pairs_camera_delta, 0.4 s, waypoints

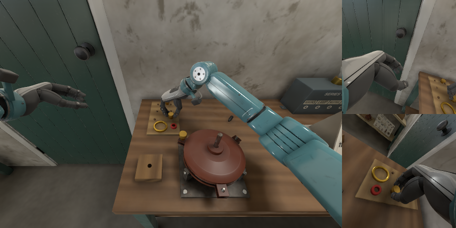R 0 -1 557, 0 73 68, -94 -23 25, 18, tips 15 29 124, 24 63 125, 6 62 125. L -278 -41 403, 63 18 76, 57 56 -60, 34, tips 15 -22 124, 23 -72 126, 6 -71 126. Base. Head 0 43. Camera 415, 0 -73 -68

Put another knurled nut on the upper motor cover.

R: position x=+23 y=-30 z=-52 rotation rx=+0.1 ry=+0.0 rz=+0.0 grip=-14 thumb thumb_x=+1 thumb_y=+13 thumb_z=-3 index index_x=-1 index_y=-7 index_z=-2 middle middle_x=+0 middle_y=-5 middle_z=-2 | L: position x=+0 y=+0 z=-1 rotation rx=+0.3 ry=-0.1 rz=+0.0 grip=+1 thumb thumb_x=+0 thumb_y=+0 thumb_z=+0 index index_x=+0 index_y=+0 index_z=+0 middle middle_x=+0 middle_y=+0 middle_z=+0 | base forward=+0 left=+0 turn_left=+0.0 | head pan=-0.1 tilt=-0.1
